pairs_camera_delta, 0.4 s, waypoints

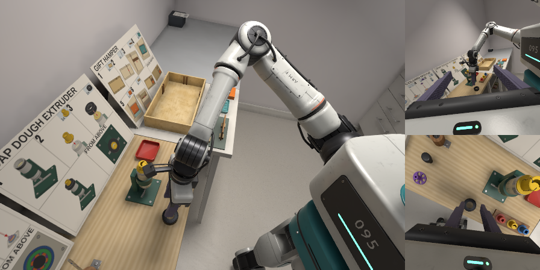R -101 206 669, -30 66 69, -15 -75 65, 48. L 108 264 285, -40 -66 64, 90 -15 42, 128. Base. Camera 721, 12 -68 -73

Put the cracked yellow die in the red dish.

R: position x=-23 y=-101 z=-33 rotation rx=-2.8 ry=-11.4 rz=+22.0 | L: position x=+0 y=+0 z=+0 | base forward=+0 left=+0 turn_left=+0.0
